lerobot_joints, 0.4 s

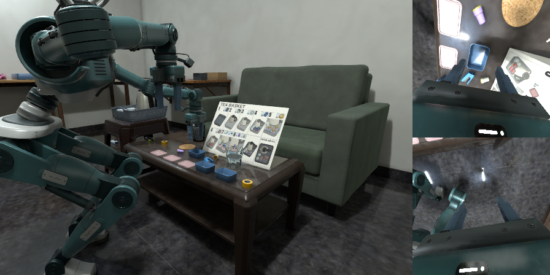R joints 92 63 -82 126 -84 97 24, 359 -239 722, 1 0 -100, 63 -78 0, 70. L joints 59 29 -72 79 63 -87 -8, 511 158 511, 0 0 -100, 81 58 0, 68. Torso joints 107. Base. Camera 323 -984 817, 20 94 -26, 98 -21 -1
{"right_j1.pos": 91.7, "right_j2.pos": 63.1, "right_j3.pos": -81.9, "right_j4.pos": 126.3, "right_j5.pos": -83.9, "right_j6.pos": 97.1, "right_j7.pos": 24.4, "right_grip.pos": 64, "left_j1.pos": 59.1, "left_j2.pos": 29.1, "left_j3.pos": -71.8, "left_j4.pos": 79.5, "left_j5.pos": 63.5, "left_j6.pos": -87.1, "left_j7.pos": -7.8, "left_grip.pos": 62, "t1.pos": 107.3, "forward.pos": 0.0, "left.pos": 0.0, "turn_left.pos": 0.0}

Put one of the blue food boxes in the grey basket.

{"right_j1.pos": 91.8, "right_j2.pos": 63.0, "right_j3.pos": -81.9, "right_j4.pos": 126.2, "right_j5.pos": -83.9, "right_j6.pos": 97.2, "right_j7.pos": 24.5, "right_grip.pos": 64, "left_j1.pos": 58.7, "left_j2.pos": 28.8, "left_j3.pos": -71.9, "left_j4.pos": 79.1, "left_j5.pos": 63.2, "left_j6.pos": -86.6, "left_j7.pos": -8.1, "left_grip.pos": 62, "t1.pos": 107.2, "forward.pos": -0.3, "left.pos": 0.7, "turn_left.pos": 0.1}
